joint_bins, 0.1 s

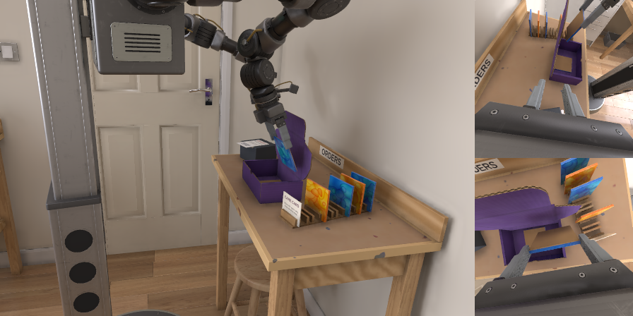R joints 94 -4 -123 114 -72 -29 36, 451 -57 996, 39 -6 -92, -11 -99 1, 95. L joints 77 39 -101 65 -50 46 -156, 574 239 1010, -13 -75 -65, -99 17 0, 35. Torso joints 894. Base. Camera -64 -917 1260, 38 87 -31, 92 -39 4

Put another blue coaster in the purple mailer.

126 115 126 115 125 127 134 211 129 129 129 130 127 128 129 80 125 128 128 128
